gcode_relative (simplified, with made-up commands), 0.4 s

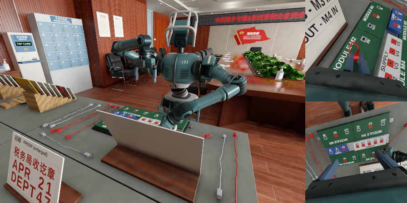R 406 -92 304, 0 0 -100, 0 100 0, 110. L 553 36 60, 18 -68 -71, -97 -25 0, 15. Base. Camera 1137 328 512, -82 -42 -38, -45 89 -1

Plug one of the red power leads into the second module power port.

T2 G91 G1 X-0.5 Y0.4 Z-8.8 A0.0 B0.0 C0.0 S0.0
